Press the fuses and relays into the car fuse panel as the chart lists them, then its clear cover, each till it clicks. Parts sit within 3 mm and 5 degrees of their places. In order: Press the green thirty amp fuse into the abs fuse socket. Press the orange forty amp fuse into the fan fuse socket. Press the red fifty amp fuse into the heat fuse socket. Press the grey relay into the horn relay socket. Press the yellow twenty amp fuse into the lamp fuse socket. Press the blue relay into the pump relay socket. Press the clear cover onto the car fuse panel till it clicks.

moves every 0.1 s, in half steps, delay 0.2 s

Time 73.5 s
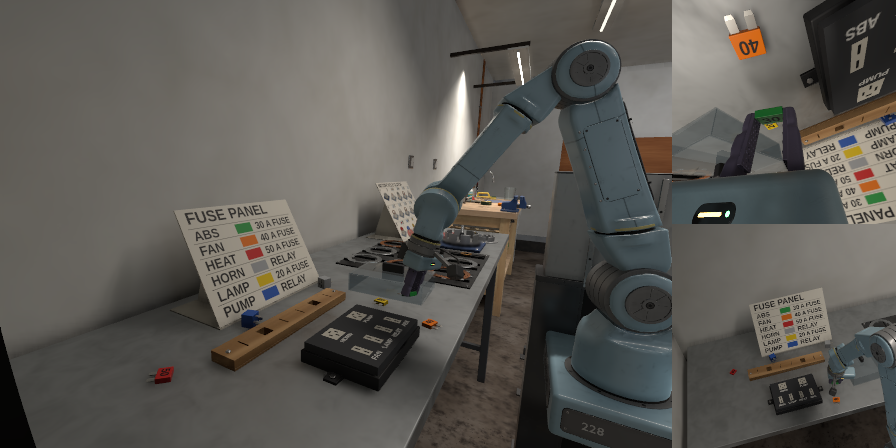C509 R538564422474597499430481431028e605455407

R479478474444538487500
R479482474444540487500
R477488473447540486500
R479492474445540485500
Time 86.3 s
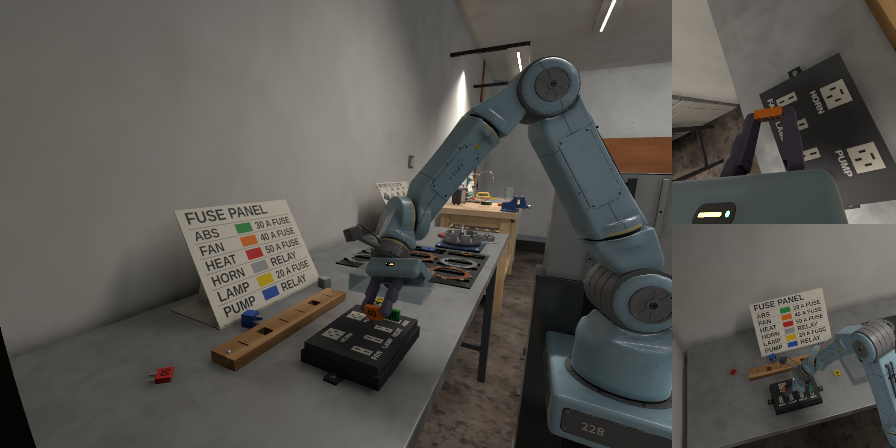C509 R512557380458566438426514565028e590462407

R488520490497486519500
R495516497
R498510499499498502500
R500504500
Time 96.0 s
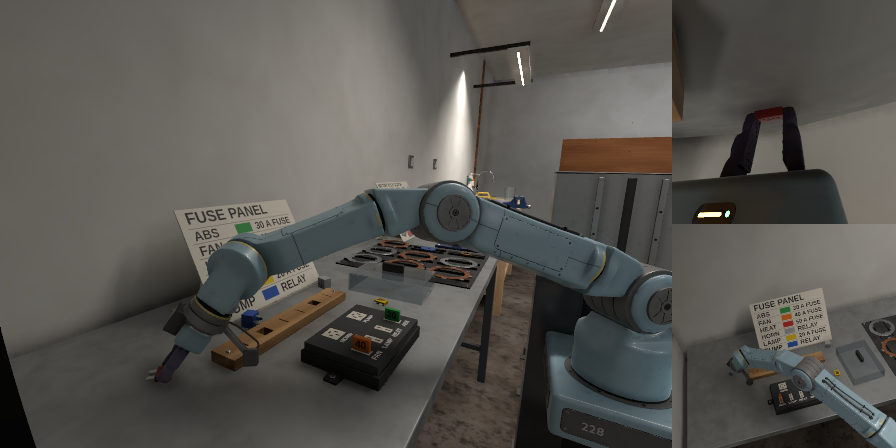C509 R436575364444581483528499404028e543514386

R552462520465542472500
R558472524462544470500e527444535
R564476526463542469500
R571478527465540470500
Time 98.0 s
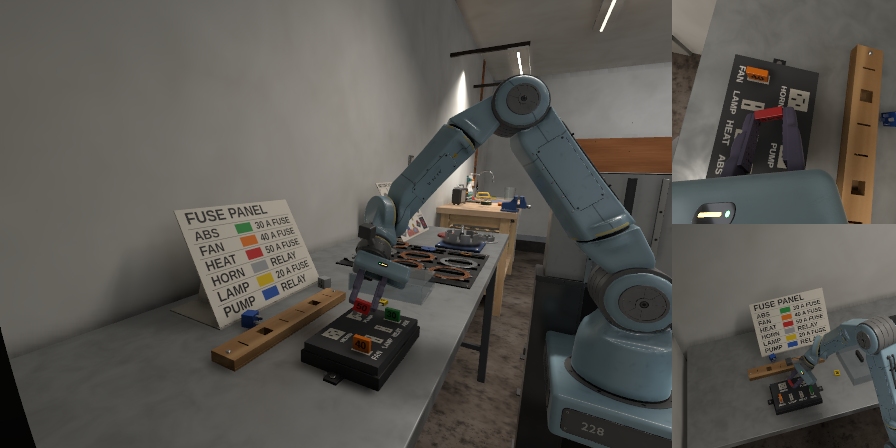C509 R510558392465567435406476525028e586466419

R522518510483518486500
R511520505492508494500
R504514501
R500506500
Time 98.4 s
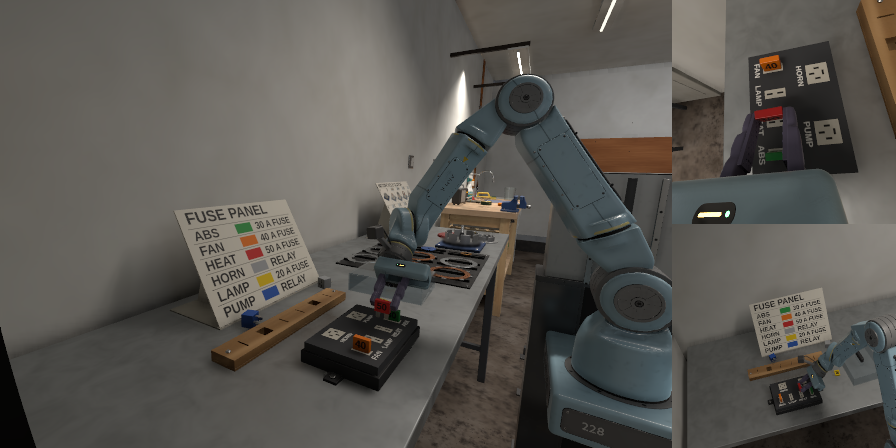C509 R519560395459559431413499550028e590466423

hold
hold
hold
hold
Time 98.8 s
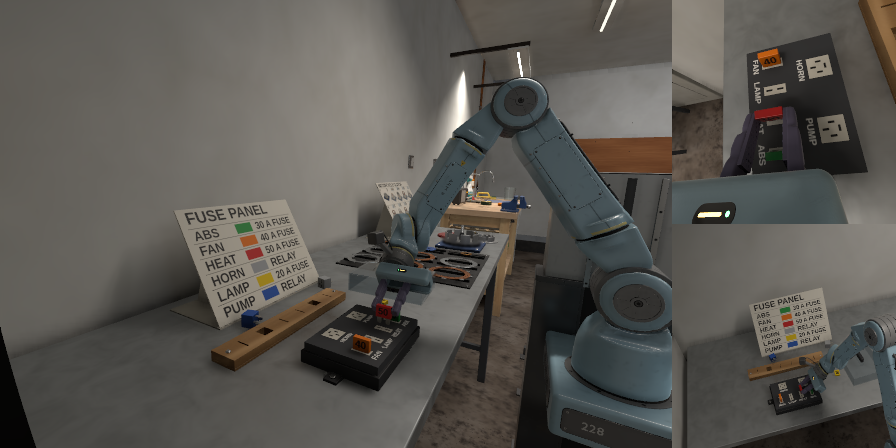C509 R520562396458559430414500551028e589466424

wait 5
R500502500500502500500
R501506498
R501510498503502499500
R501512498
R500510500500500500500
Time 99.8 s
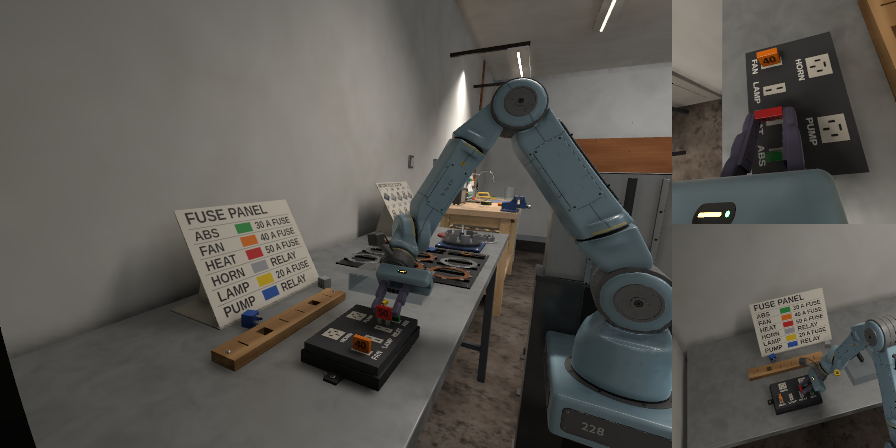C509 R520563395458559431415499552028e588467424

R500510500
R500510500
R500510500
R500510500
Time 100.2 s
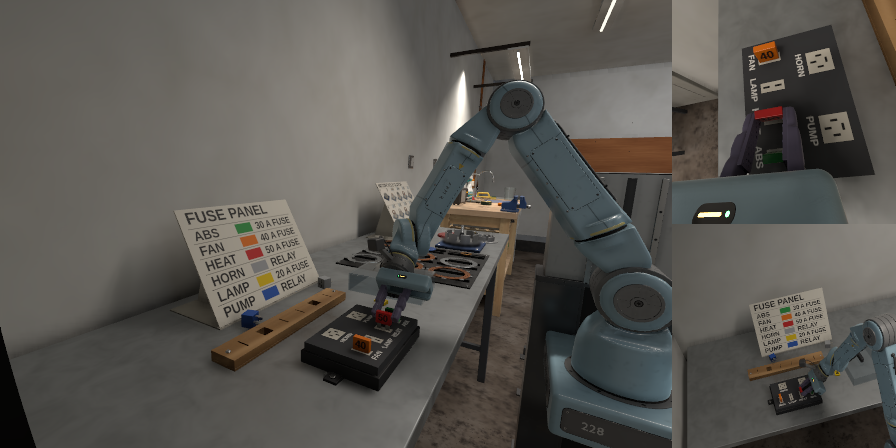C509 R520565395458559431415499552028e587468425

R500512500
R500514500
R498516499
R498518499
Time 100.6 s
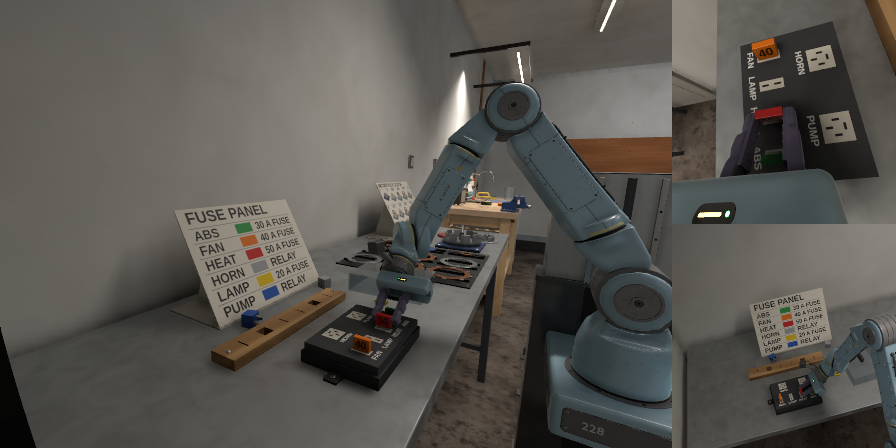C509 R520567395457558431415500552028e586469426

R499518497
R499516497
hold
R499514497
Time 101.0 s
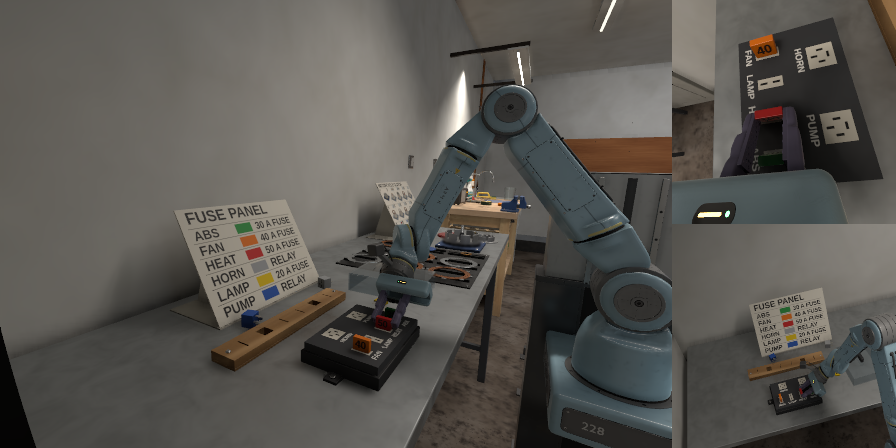C509 R520568395457558431415500552028e585469427

R498510499
R500504500
R500502500
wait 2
R500500500500500500500
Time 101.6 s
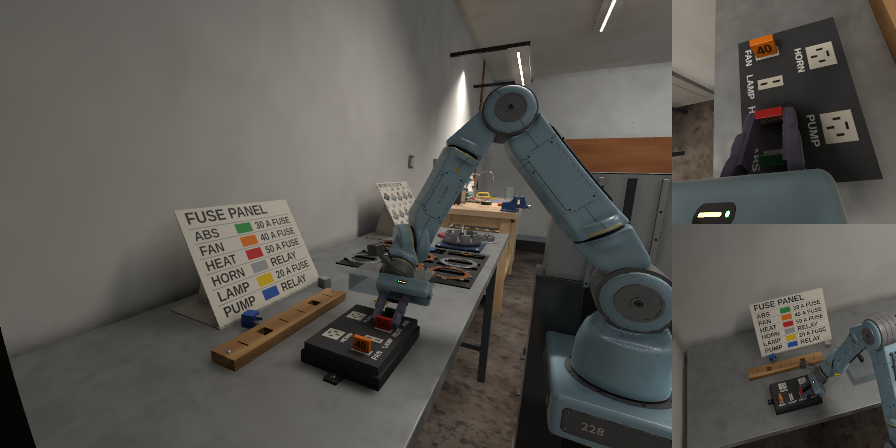C509 R520568395458559431415500552028e585469426

hold
hold
hold
R500500500500500500510
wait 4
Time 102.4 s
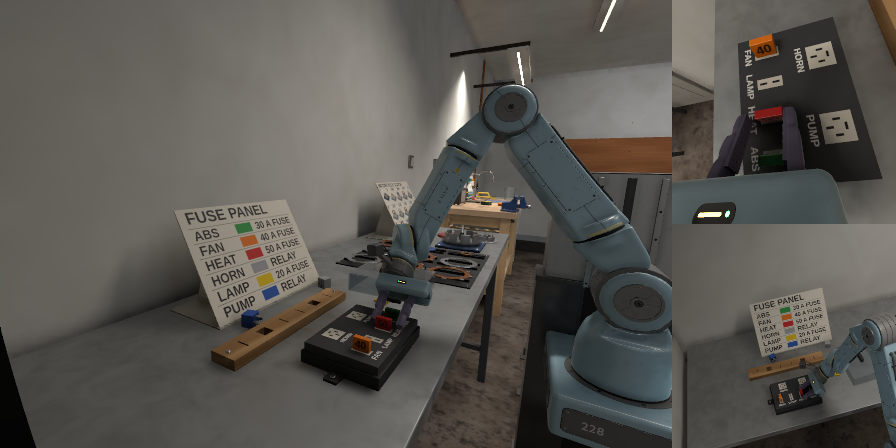C509 R520568395458559431415500552038e585469426

R499498502
R499492502
R499474502502500501500
R497462512504502498500
R487466542510506492500
R473476571517508489500
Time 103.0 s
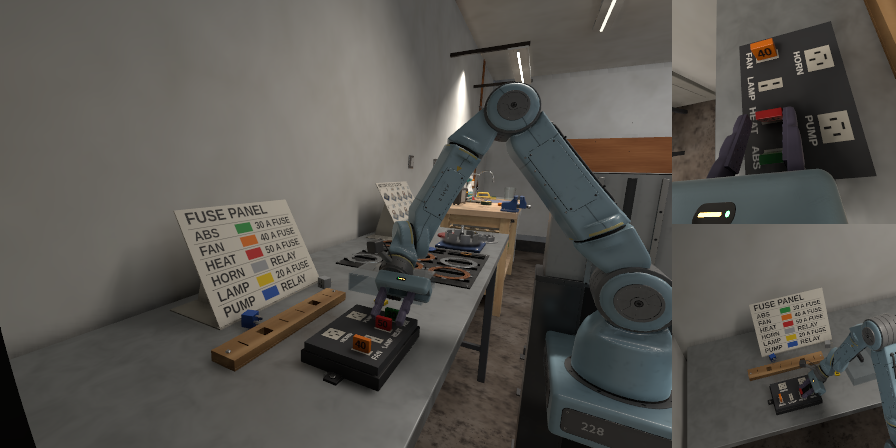C509 R519565396457559431415499552038e587468425

R466486592519510489500
R462494604519512486500
R460498608516512487500
R458500611518510488500
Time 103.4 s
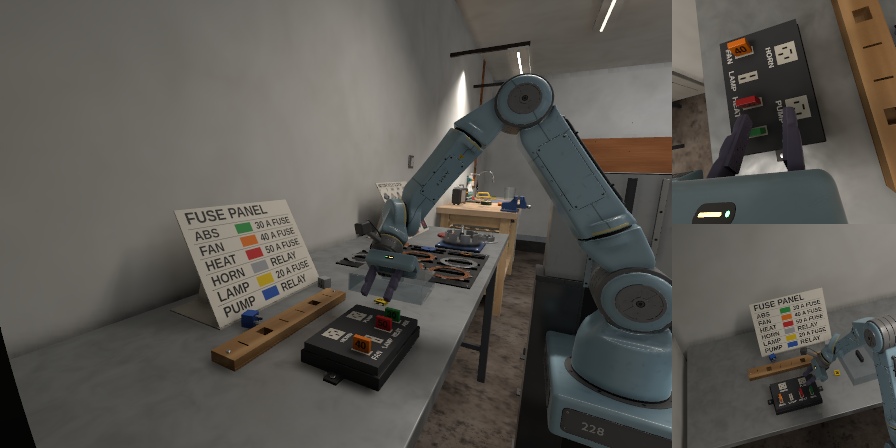C509 R514559410458569441418499557038e590465422

R461504611517510489500
R462506609515510488500
R461508611515510488500e461542534
R459512609516510487500
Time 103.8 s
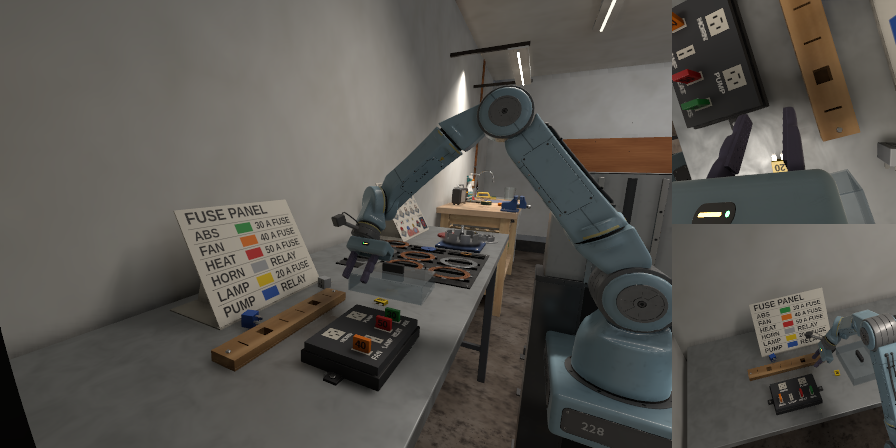C509 R506559434461579453423500563038e583470426

R460516608516510487500
R462522602516510487500
R467530591515512484500
R474534572514510486500
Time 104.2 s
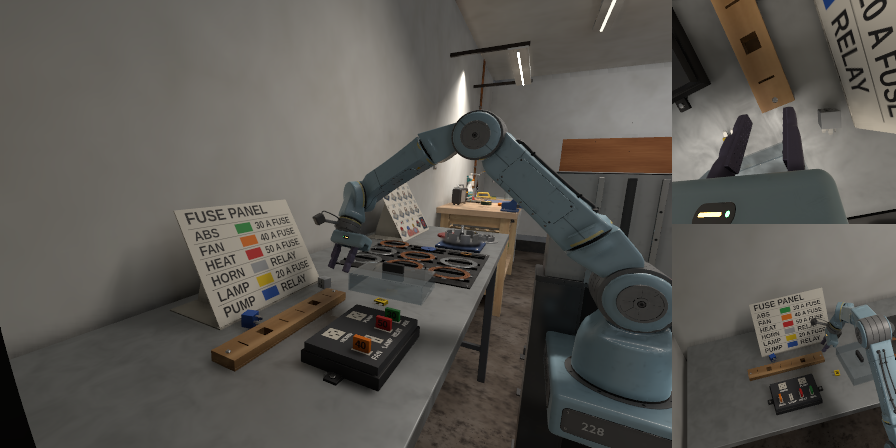C509 R496562461468589467428500569038e571484435

R481534543510506492500
R492526519
R498516506501502498500
R499508502
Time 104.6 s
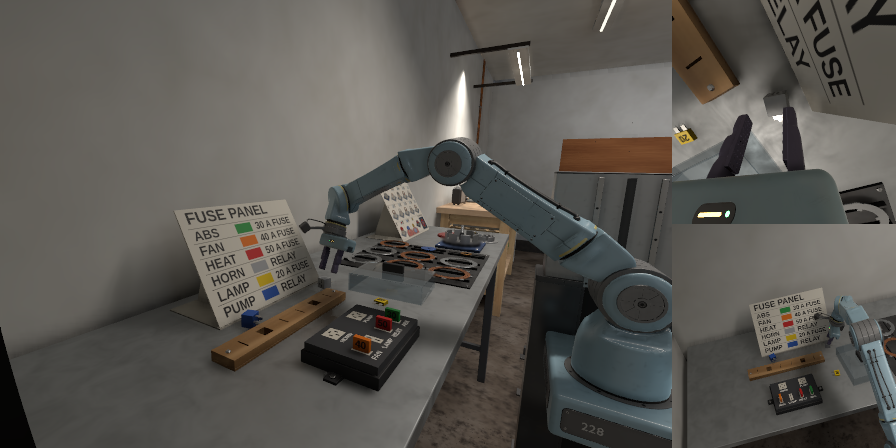C509 R492568474475594476432500573038e564493437

hold
hold
hold
hold
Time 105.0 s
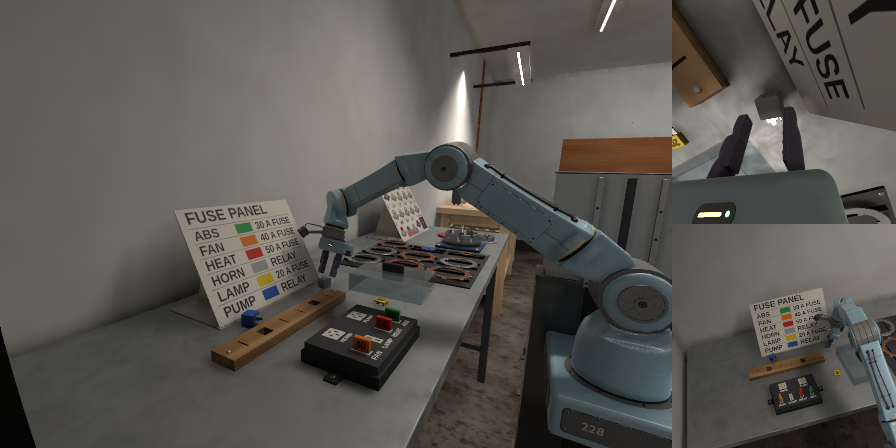C509 R491571475475594477433500574038e563495438

hold
R498506496
R497514493500498500500
R496524492
R496528495
R497526498
R498520499
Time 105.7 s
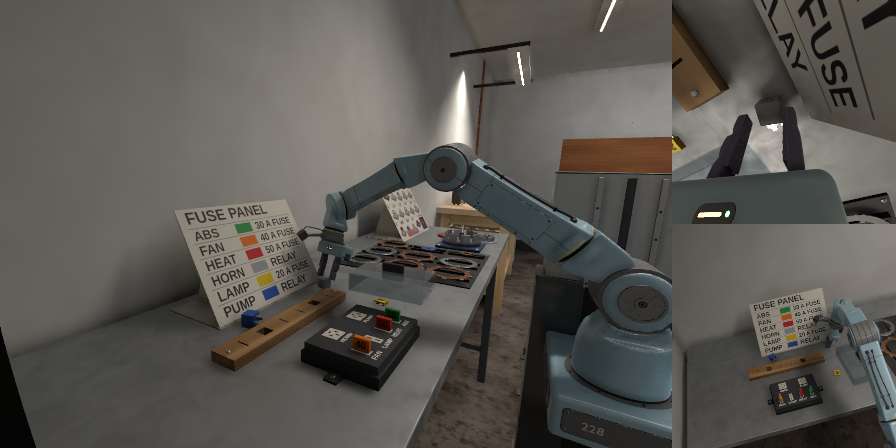C509 R491574474475594477432500573038e562497438

R500512500
hold
hold
hold
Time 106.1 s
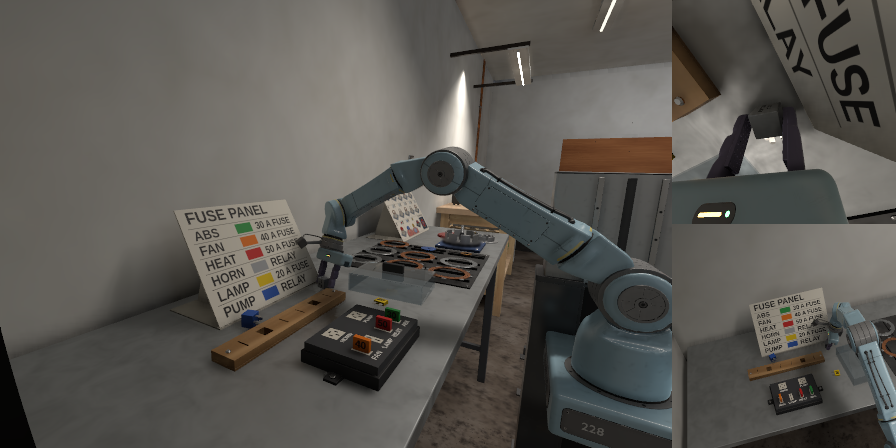C509 R490578474475594477432500573038e561498438

R500500500502500501486
hold
hold
hold
hold
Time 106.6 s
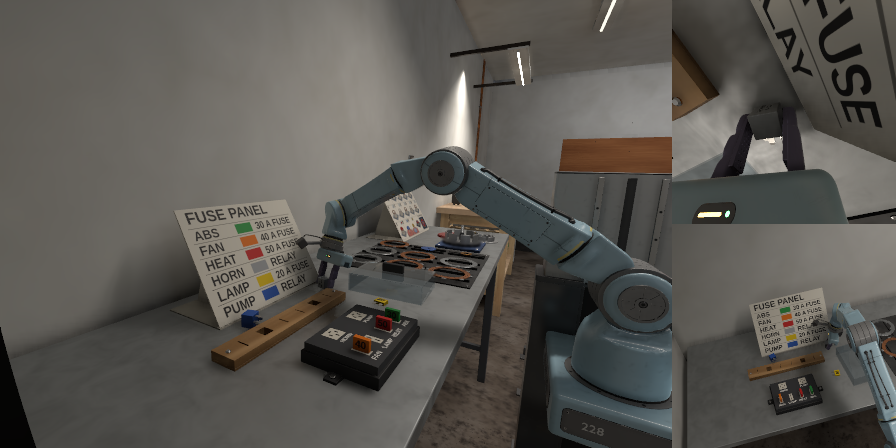C509 R490578474475594477432499573028e561498438

hold
R502492497498496499495
R506476492498490499500
R516472479500482500500
R531484460500470500500
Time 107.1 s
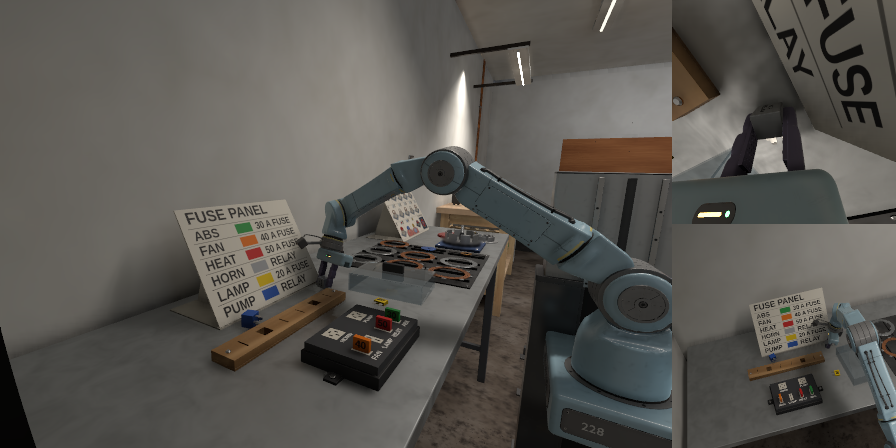C509 R490578473475594477431500573027e561497438

R532504459500466500500
R522520474500476500500
R510524488500488500500
R503516495
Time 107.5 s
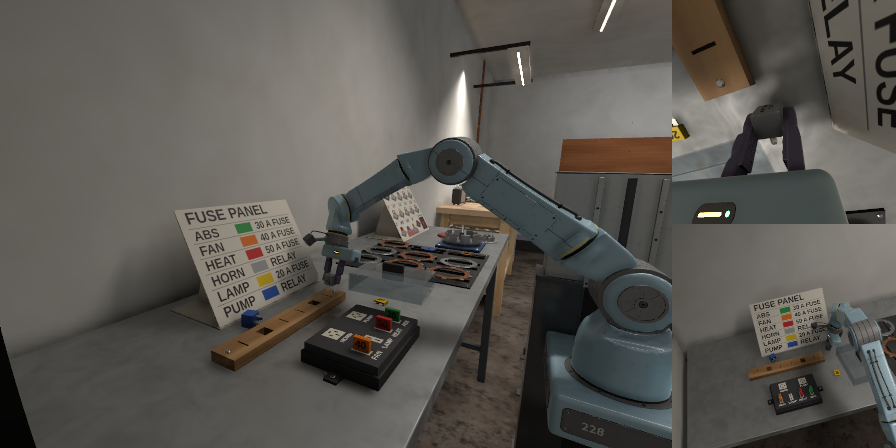C509 R496574466480594472418500558027e565492436

R500506500
hold
hold
R500500500500500500510
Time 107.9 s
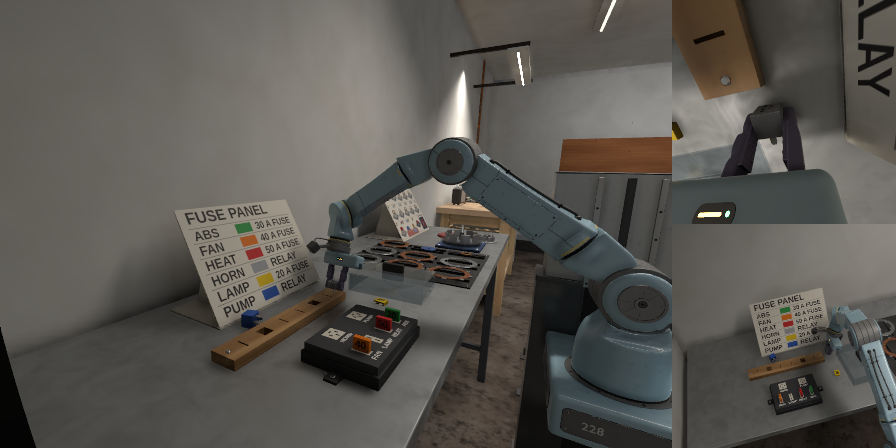C509 R497578465482594471415500553027e564492436

R500500500500500500507
hold
hold
hold
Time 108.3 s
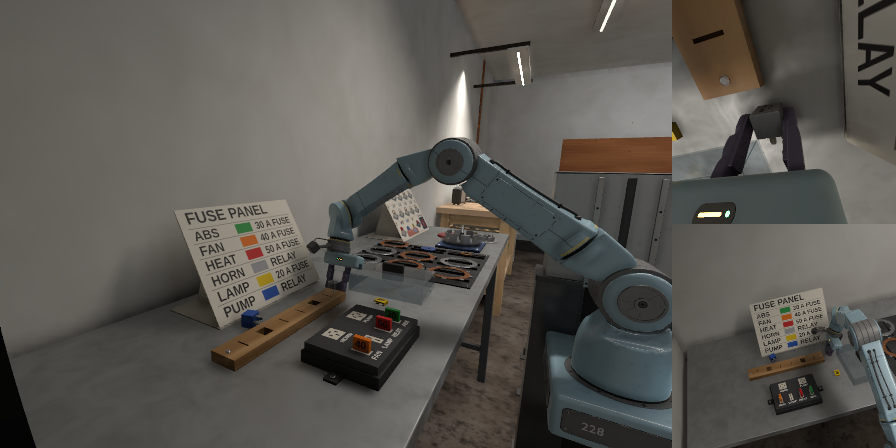C509 R497578465482594471415500553034e564492436

R497498501
hold
R499498502509500494500
R499498502522500485500
R498498499533498479500
R500498500540500476500
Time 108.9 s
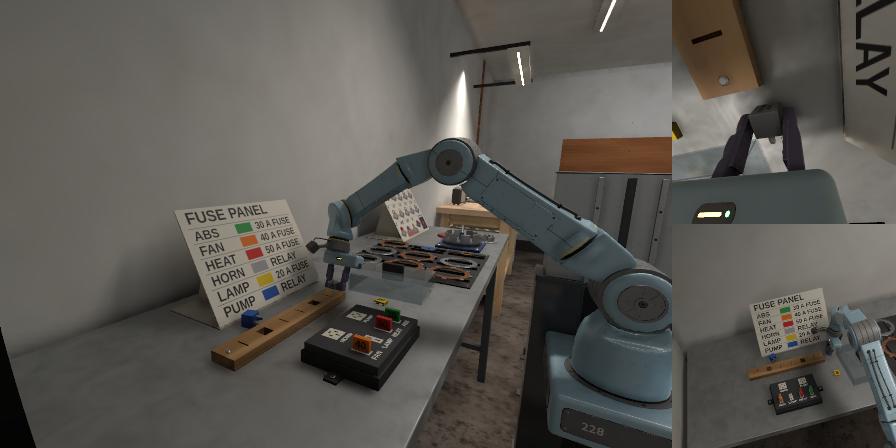C509 R497578465483595474416500554034e564492435

R500498500544500474500e469508434
R500500500545500472500
R500502500545500472500
R500502500544500474500
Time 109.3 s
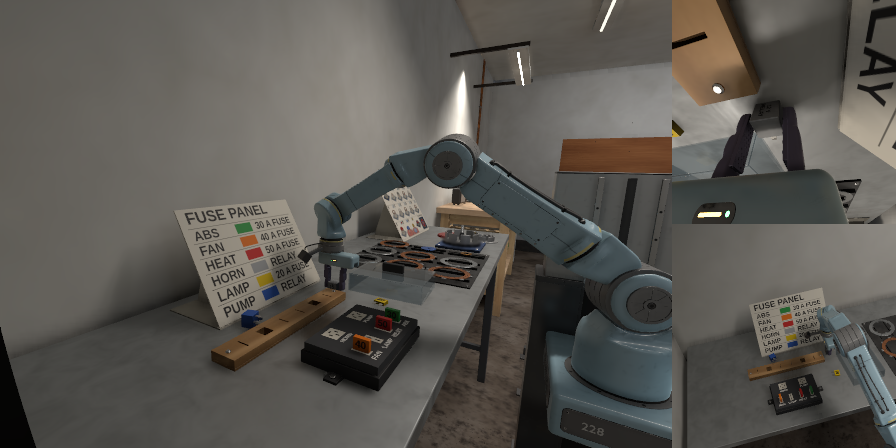C509 R497577465501600501415500553034e558493422

R500502500544500474500
R500502500541500474500
R500502500531500482500
R500502500522500488500
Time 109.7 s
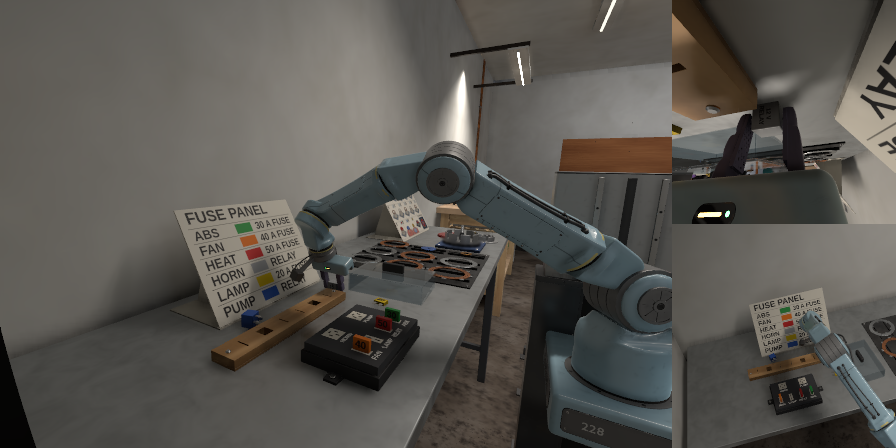C509 R497577466521592533415500553034e550500407

R502502501512500493500
R500500500505502496500
hold
hold
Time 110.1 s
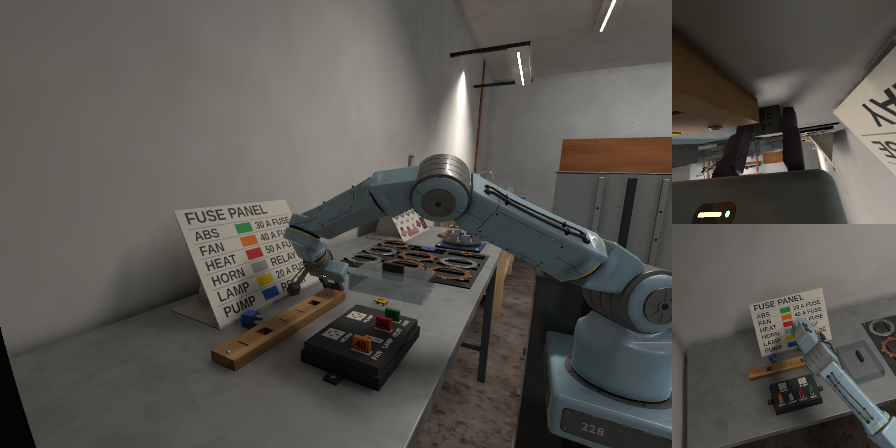C509 R497578465529583548415500553034e546506400

hold
R502496501
R502494501
R500494500500502500500
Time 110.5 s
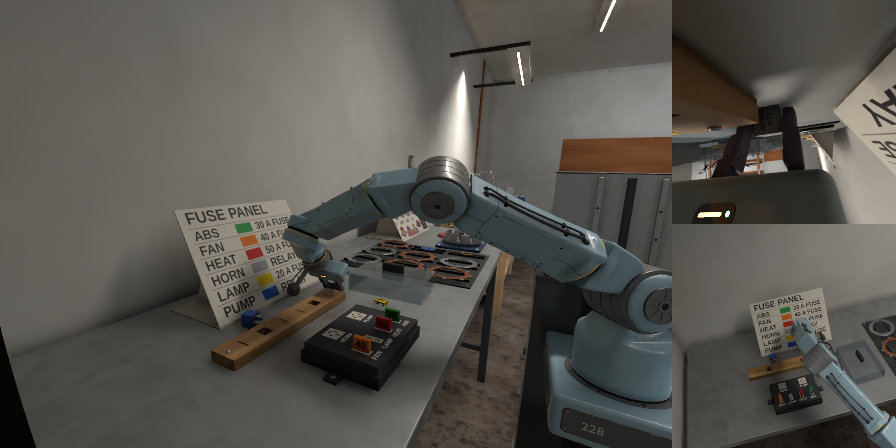C509 R497577466531582549415500553034e546506400

hold
hold
hold
R499500502500500500466
hold
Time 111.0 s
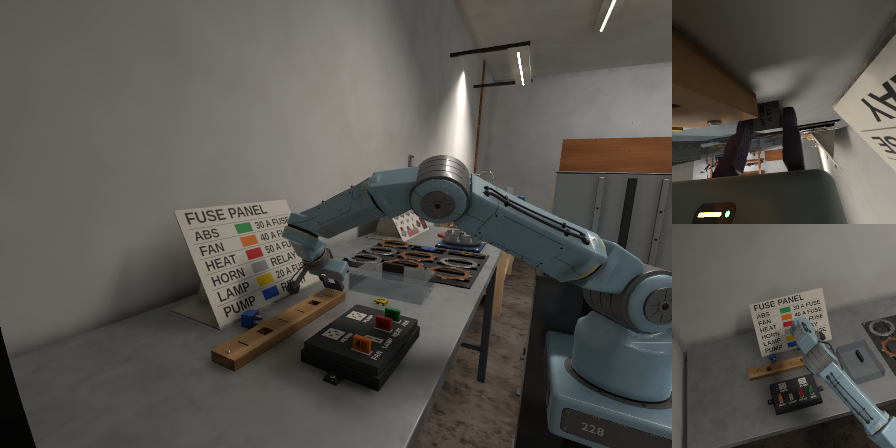C509 R497576466531582548416500554034e546506400

hold
hold
hold
hold
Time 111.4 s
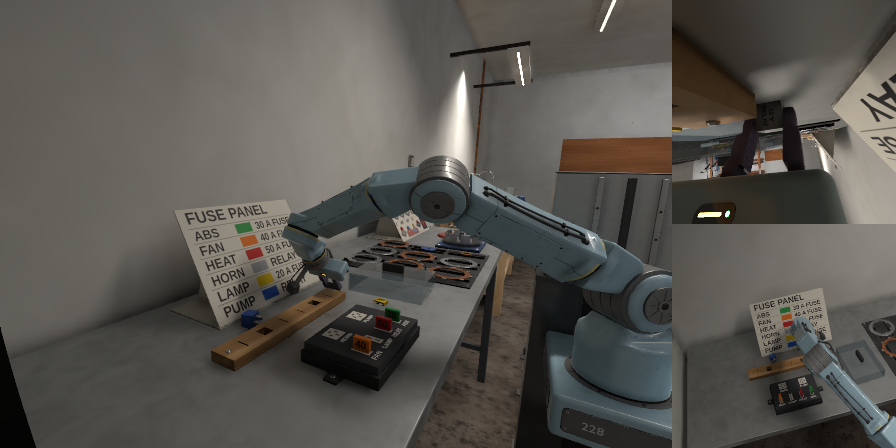C509 R497576466531582548416500554027e546506400

R501490498499500502500
R502470494496500502500
R502452479487498508500
R500448460473498516500
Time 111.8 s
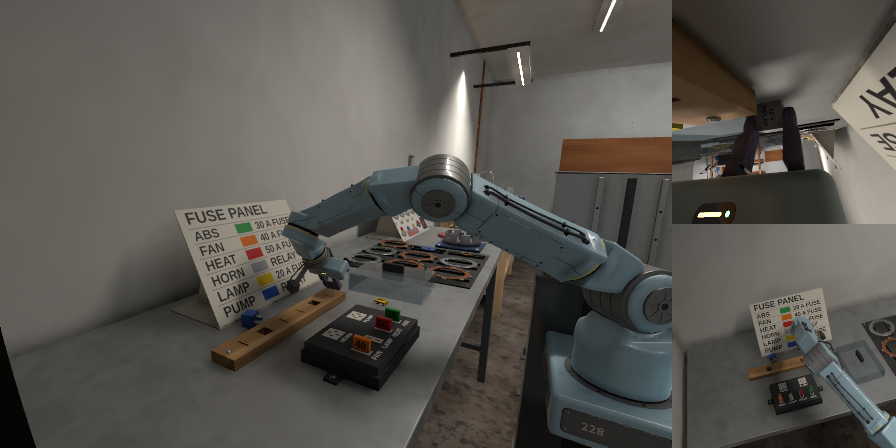C509 R497575465530582548416500554027e546506400

R502452439460500524500
R501460419452500529500
R500464402449498531500
R500472395449498531500
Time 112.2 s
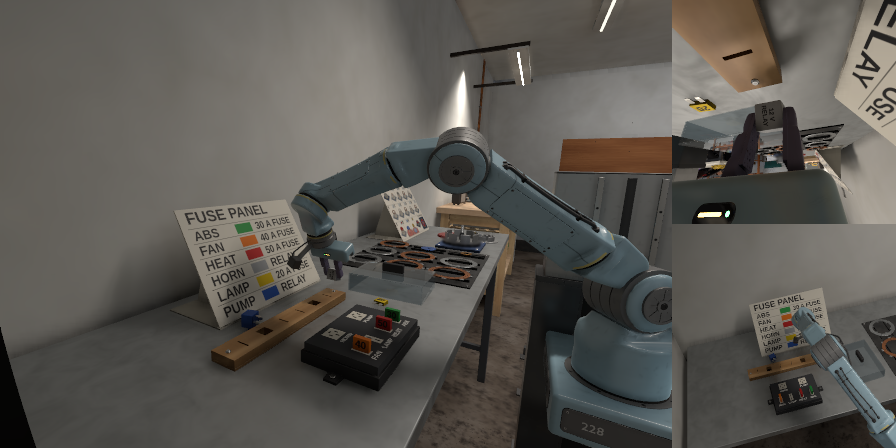C509 R497564455518594528416500554027e554493401

R501480390451500530500
R500486387452498529500
R501490386454498527500
R502492388454498527500
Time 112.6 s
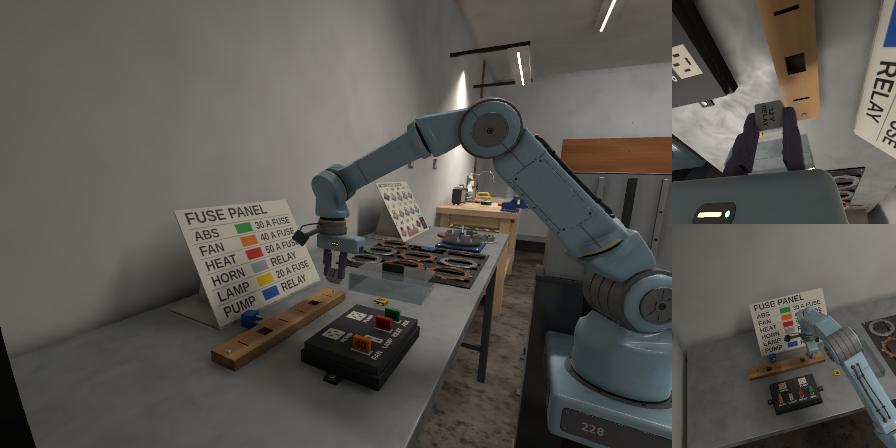C509 R497559428492599487415500553027e569476404

R500496387450498529500e537474527
R500500395449498531500
R502506403449498531500
R501510412447498530500
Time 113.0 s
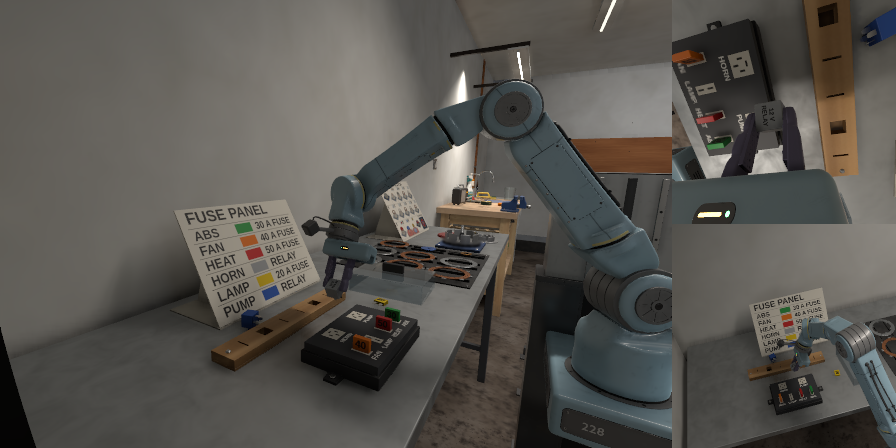C509 R497557407474587458414500552027e576471407

R500514435455500525500
R500520464472500517500
R500520481487500508500
R499516494
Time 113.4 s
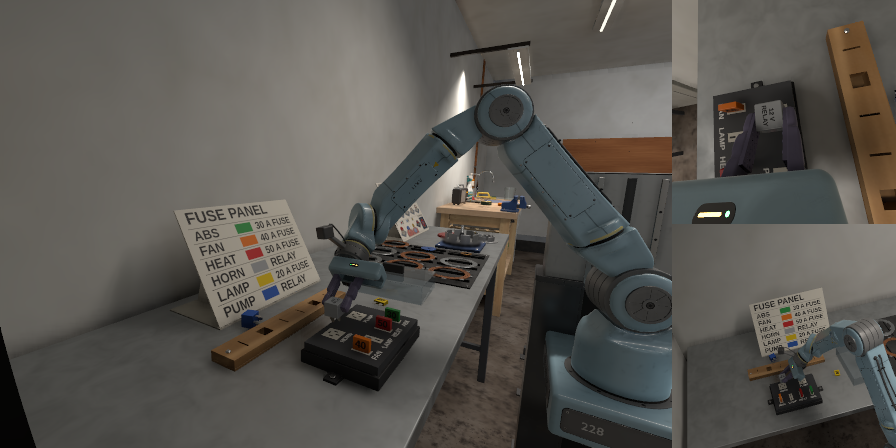C509 R497560391459561432414500551027e577472415

R501508498497500501500
hold
hold
hold
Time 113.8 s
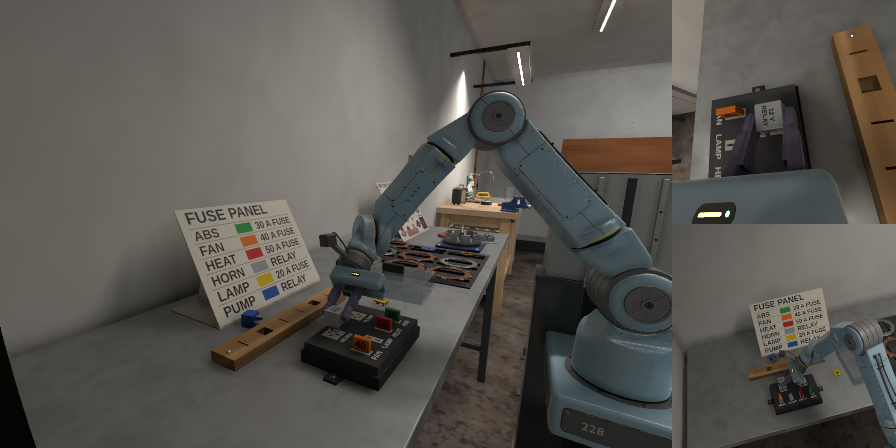C509 R497562389458557429414500551027e574474418

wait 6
R499502502
R497506501503500499500
R497510501
R500510500
R499508502
